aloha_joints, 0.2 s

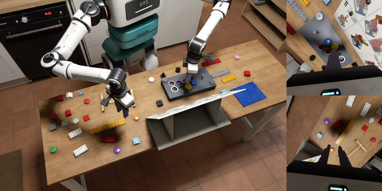R joints 71 61 -66 101 -97 99 116, 459 -341 154, 0 0 -100, -98 -19 0, 34. L joints 91 23 -102 92 -89 78 -63, 463 73 95, -1 0 -100, 74 -67 0, 0. Torso joints 388. Base. Camera 928 -543 1046, -46 31 -83, 57 82 -1
[1.594, 0.394, -1.784, 1.612, -1.548, 1.365, -1.093, 0.00, 1.246, 1.067, -1.149, 1.756, -1.701, 1.730, 2.026, 0.26, 0.388, 0.000, 0.000, 0.000]

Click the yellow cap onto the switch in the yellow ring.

[1.574, 0.399, -1.795, 1.575, -1.567, 1.348, -1.130, 0.00, 1.246, 1.066, -1.149, 1.756, -1.701, 1.730, 2.026, 0.26, 0.388, 0.000, 0.000, 0.000]
